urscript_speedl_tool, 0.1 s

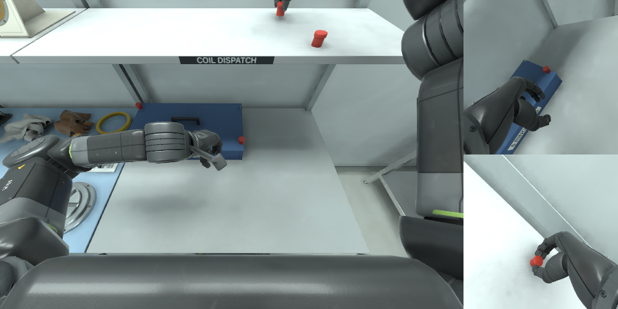R 136 119 563, 0 100 0, -17 0 99, 19, tips 16 30 124, 24 64 125, 7 64 125, -10 42 56, -22 42 51. L -65 425 267, 0 100 0, -42 0 -91, 36, tips 15 -21 125, 23 -72 125, 6 -73 125, -10 -40 66, -21 -39 59. Base. Head 0 54. Camera 575, 0 83 55, 100 0 0

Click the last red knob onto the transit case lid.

speedl(in_tool([-0.062, -0.130, -0.108, 0.00, 0.00, 0.00]), a=5) # right
rq_move(243) # right
set_thumb([0.000, 0.000, 0.000]) # right
set_index([0.000, 0.000, 0.000]) # right
set_middle([0.000, 0.000, 0.000]) # right
set_ring([0.000, 0.000, 0.000]) # right
set_little([0.000, 0.000, 0.000]) # right
speedl(in_tool([0.085, -0.002, -0.079, 0.00, 0.01, 0.20]), a=5) # left
rq_move(159) # left
set_thumb([0.000, 0.000, 0.000]) # left
set_index([0.000, 0.000, 0.000]) # left
set_middle([0.000, 0.000, 0.000]) # left
set_ring([0.000, 0.000, 0.000]) # left
set_little([0.000, 0.000, 0.000]) # left
set_base([0.000, 0.000, 0.00])
set_head([0.00, 0.00])
